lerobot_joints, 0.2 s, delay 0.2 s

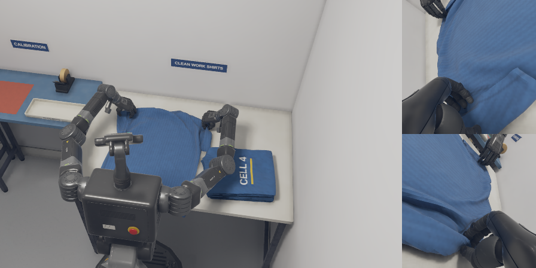R joints 77 31 -37 47 83 -82 -78, 680 -280 818, 21 0 -98, 21 98 5, 0, tips 18 42 123, 25 56 126, 5 52 126, -13 47 121, -28 49 110. L joints 88 24 -61 49 85 -77 -65, 688 187 827, 17 20 -97, -17 97 17, 40, tips 15 -20 124, 21 -74 125, 4 -74 125, -12 -75 122, -28 -77 109. Torso joints 178. Base. Camera -762 -369 2444, 65 6 -76, 13 -99 4
{"right_j1.pos": 77.2, "right_j2.pos": 30.6, "right_j3.pos": -36.7, "right_j4.pos": 47.0, "right_j5.pos": 82.5, "right_j6.pos": -82.5, "right_j7.pos": -77.9, "right_grip.pos": 0, "right_thumb_x.pos": 17.8, "right_thumb_y.pos": 42.1, "right_thumb_z.pos": 123.4, "right_index_x.pos": 25.2, "right_index_y.pos": 55.7, "right_index_z.pos": 125.9, "right_middle_x.pos": 5.3, "right_middle_y.pos": 52.5, "right_middle_z.pos": 126.4, "right_ring_x.pos": -12.6, "right_ring_y.pos": 47.0, "right_ring_z.pos": 121.5, "right_little_x.pos": -27.9, "right_little_y.pos": 48.8, "right_little_z.pos": 109.6, "left_j1.pos": 87.6, "left_j2.pos": 23.9, "left_j3.pos": -61.1, "left_j4.pos": 49.1, "left_j5.pos": 84.7, "left_j6.pos": -77.2, "left_j7.pos": -65.1, "left_grip.pos": 41, "left_thumb_x.pos": 14.5, "left_thumb_y.pos": -19.8, "left_thumb_z.pos": 124.3, "left_index_x.pos": 21.5, "left_index_y.pos": -74.3, "left_index_z.pos": 125.3, "left_middle_x.pos": 3.9, "left_middle_y.pos": -74.4, "left_middle_z.pos": 125.1, "left_ring_x.pos": -12.4, "left_ring_y.pos": -75.0, "left_ring_z.pos": 121.6, "left_little_x.pos": -27.7, "left_little_y.pos": -76.8, "left_little_z.pos": 109.4, "t1.pos": 178.0, "forward.pos": 0.0, "left.pos": 0.0, "turn_left.pos": 0.0}

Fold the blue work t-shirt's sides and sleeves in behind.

{"right_j1.pos": 77.2, "right_j2.pos": 30.6, "right_j3.pos": -36.7, "right_j4.pos": 46.9, "right_j5.pos": 82.5, "right_j6.pos": -82.4, "right_j7.pos": -78.0, "right_grip.pos": 0, "right_thumb_x.pos": 18.9, "right_thumb_y.pos": 68.5, "right_thumb_z.pos": 110.1, "right_index_x.pos": 20.2, "right_index_y.pos": 38.5, "right_index_z.pos": 118.5, "right_middle_x.pos": 5.1, "right_middle_y.pos": 41.3, "right_middle_z.pos": 120.8, "right_ring_x.pos": -12.6, "right_ring_y.pos": 47.0, "right_ring_z.pos": 121.5, "right_little_x.pos": -27.8, "right_little_y.pos": 49.2, "right_little_z.pos": 109.6, "left_j1.pos": 84.7, "left_j2.pos": 25.7, "left_j3.pos": -57.0, "left_j4.pos": 49.2, "left_j5.pos": 89.0, "left_j6.pos": -75.3, "left_j7.pos": -69.7, "left_grip.pos": 41, "left_thumb_x.pos": 14.7, "left_thumb_y.pos": -19.9, "left_thumb_z.pos": 124.3, "left_index_x.pos": 21.4, "left_index_y.pos": -73.8, "left_index_z.pos": 125.2, "left_middle_x.pos": 4.0, "left_middle_y.pos": -73.9, "left_middle_z.pos": 125.0, "left_ring_x.pos": -12.4, "left_ring_y.pos": -74.4, "left_ring_z.pos": 121.5, "left_little_x.pos": -27.7, "left_little_y.pos": -76.4, "left_little_z.pos": 109.4, "t1.pos": 178.0, "forward.pos": 0.1, "left.pos": 0.0, "turn_left.pos": 0.0}
